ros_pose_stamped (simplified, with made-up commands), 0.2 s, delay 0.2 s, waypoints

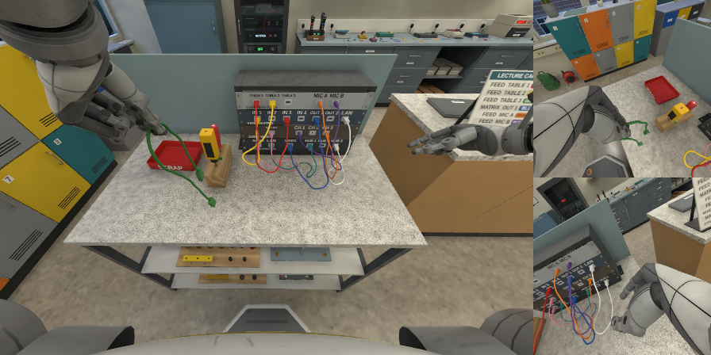R 515 -406 1110, 20 79 -58, 84 -45 -31, 22, tips 14 25 134, 16 79 136, 7 47 80, -11 43 72. L 386 184 1248, 36 -29 -89, -8 -96 28, 0, tips 18 -45 135, 20 -56 136, 7 -48 68, -11 -47 60. Base. Head 0 48. Camera 132 -2 1412, 67 0 -74, 0 -100 0
right_pose: {position: {x: 0.5152, y: -0.4056, z: 1.1101}, orientation: {x: -0.796, y: -0.397, z: -0.299, w: 0.345}}
right_gripper: {position: 0.0216}
right_thumb: {thumb_x: 0.0144, thumb_y: 0.0251, thumb_z: 0.1339}
right_index: {index_x: 0.0160, index_y: 0.0791, index_z: 0.1360}
right_middle: {middle_x: 0.0067, middle_y: 0.0468, middle_z: 0.0803}
right_ring: {ring_x: -0.0107, ring_y: 0.0432, ring_z: 0.0715}
left_pose: {position: {x: 0.3864, y: 0.1841, z: 1.2476}, orientation: {x: 0.971, y: -0.013, z: 0.187, w: 0.147}}
left_gripper: {position: 0.0000}
left_thumb: {thumb_x: 0.0176, thumb_y: -0.0452, thumb_z: 0.1350}
left_index: {index_x: 0.0197, index_y: -0.0557, index_z: 0.1359}
left_middle: {middle_x: 0.0070, middle_y: -0.0484, middle_z: 0.0679}
left_ring: {ring_x: -0.0107, ring_y: -0.0470, ring_z: 0.0602}
base: {forward: 0.0000, left: 0.0000, turn_left: 0.000}
head: {pan: 0.001, tilt: 0.836}

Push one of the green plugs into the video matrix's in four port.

right_pose: {position: {x: 0.5151, y: -0.4060, z: 1.1099}, orientation: {x: -0.796, y: -0.397, z: -0.299, w: 0.345}}
right_gripper: {position: 0.0219}
right_thumb: {thumb_x: 0.0142, thumb_y: 0.0250, thumb_z: 0.1347}
right_index: {index_x: 0.0158, index_y: 0.0786, index_z: 0.1360}
right_middle: {middle_x: 0.0066, middle_y: 0.0469, middle_z: 0.0804}
right_ring: {ring_x: -0.0107, ring_y: 0.0432, ring_z: 0.0716}
left_pose: {position: {x: 0.3910, y: 0.2704, z: 1.2285}, orientation: {x: 0.982, y: 0.002, z: 0.157, w: 0.108}}
left_thumb: {thumb_x: 0.0194, thumb_y: -0.0599, thumb_z: 0.1302}
left_index: {index_x: 0.0208, index_y: -0.0416, index_z: 0.1299}
left_middle: {middle_x: 0.0070, middle_y: -0.0477, middle_z: 0.0683}
left_ring: {ring_x: -0.0107, ring_y: -0.0463, ring_z: 0.0603}
base: {forward: 0.0001, left: -0.0005, turn_left: 0.000}
head: {pan: 0.001, tilt: 0.833}
